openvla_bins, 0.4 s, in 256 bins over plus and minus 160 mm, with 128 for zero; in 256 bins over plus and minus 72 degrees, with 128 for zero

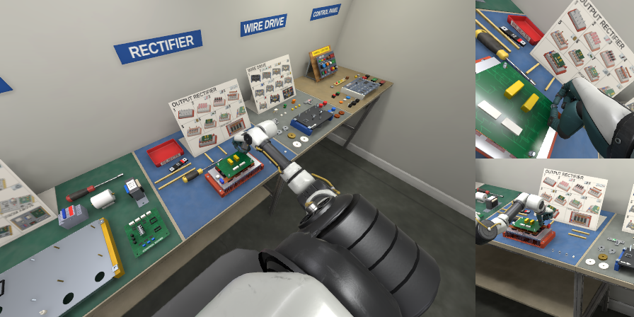R 12 -36 859, -5 62 78, -74 -55 39, 0, tips 17 35 106, 19 57 108, 6 43 69, -10 41 61, -21 40 55. Base. Head -39 48. Camera 698, 0 -67 -75

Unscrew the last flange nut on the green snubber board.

126 128 128 128 89 85 0 128 128 128 128 128 128 128 128 128 128 128 128 128 128 128 128 128 128 128 128
